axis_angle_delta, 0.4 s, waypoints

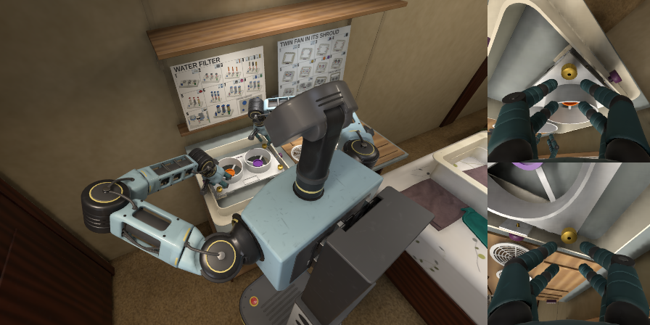R 527 -277 99, 7 -33 -94, 98 21 0, 30, tips 19 -23 131, 19 23 131, -19 23 131, -19 -23 131. L 440 44 101, 21 -33 -92, 85 53 0, 30, tips 18 23 131, 19 -23 131, -19 -23 131, -19 23 131. Base. Camera -133 283 828, 59 -37 -72, -58 -81 -6

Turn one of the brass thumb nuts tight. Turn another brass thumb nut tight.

right position: 0.0 0.1 -2.3; gripper: 2.0; thumb: 0.0 0.4 0.0; index: 0.0 -0.5 0.0; middle: 0.0 -0.5 0.0; ring: 0.0 0.5 0.0
left position: -0.1 0.2 -2.4; gripper: 2.0; thumb: 0.0 -0.6 0.0; index: 0.0 0.4 0.0; middle: 0.0 0.5 0.0; ring: 0.0 -0.5 0.0
base: 0.0 0.0 0.0
